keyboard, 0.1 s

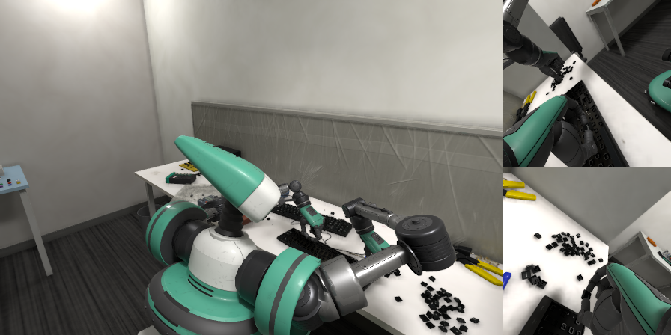R 424 622 728, 0 100 1, 63 1 -78, 4, tips 18 33 107, 18 59 107, 6 45 64, -10 42 58, -22 41 52. L 229 623 899, 0 100 0, -63 0 78, 3, tips 19 -33 106, 18 -59 108, 6 -44 65, -10 -42 57, -22 -41 53. Base. Camera 702, 0 33 95, 100 1 0

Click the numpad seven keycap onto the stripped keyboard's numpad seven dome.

R> x4 L> x3 B -3 -24 0.3
